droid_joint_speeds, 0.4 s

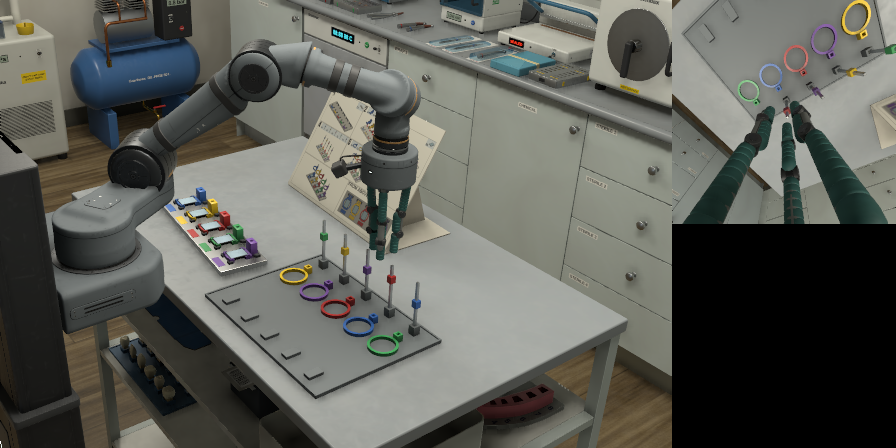R joints -30 73 42 64 -27 89 -79, 521 -228 165, -2 1 -100, -17 99 1, 29. Torso joints 784. Base. Camera -405 -1285 951, 54 70 -47, 80 -60 2

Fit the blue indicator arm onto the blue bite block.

[0.48, -0.37, 0.29, -0.41, -0.06, 0.10, 0.31, 0.77, 0.000, 0.000, 0.000, 0.000]
